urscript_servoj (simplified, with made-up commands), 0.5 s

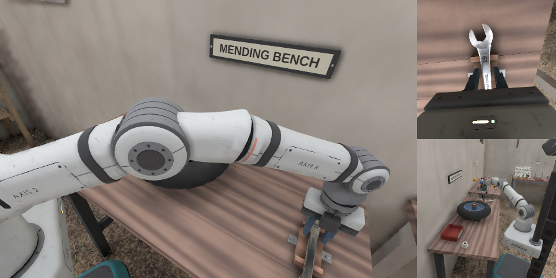R joints 30 63 46 0 72 127, 695 -374 37, 0 0 -100, 38 -92 0, 32. Torso joints 401. Base. Camera 302 -420 507, 50 65 -58, 81 -58 4
servoj([0.5321, 1.0933, 0.7970, 0.0000, 1.2487, 2.2183])
rq_move(180)
set_torso([0.401])
set_base([0.000, 0.000, 0.0000])

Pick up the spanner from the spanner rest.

servoj([0.5322, 1.1021, 0.8014, 0.0002, 1.2364, 2.2189])
rq_move(254)
